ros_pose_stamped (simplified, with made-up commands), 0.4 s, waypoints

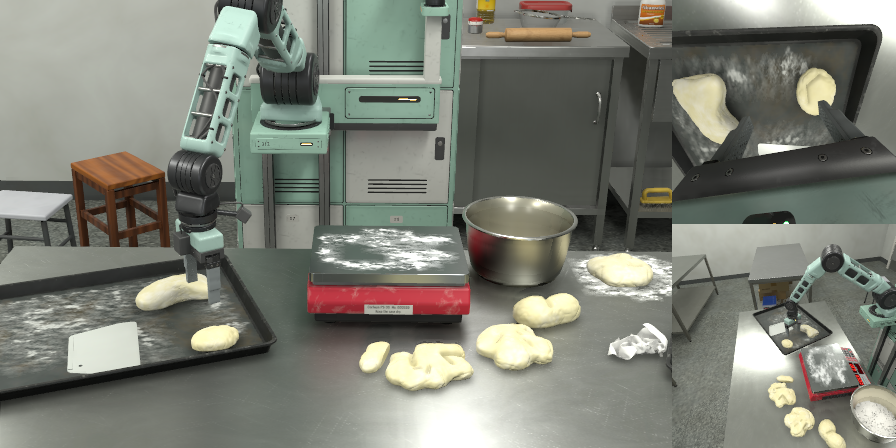R 729 -253 891, 0 0 -100, 84 54 0, 91. Camera 2272 36 1661, -92 -2 -38, -3 100 0
pose: {position: {x: 0.7286, y: -0.2530, z: 0.8913}, orientation: {x: -0.478, y: -0.878, z: 0.000, w: 0.002}}
gripper: {position: 0.0913}

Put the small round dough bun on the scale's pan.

pose: {position: {x: 0.7733, y: -0.2251, z: 0.8755}, orientation: {x: -0.478, y: -0.878, z: -0.001, w: 0.001}}
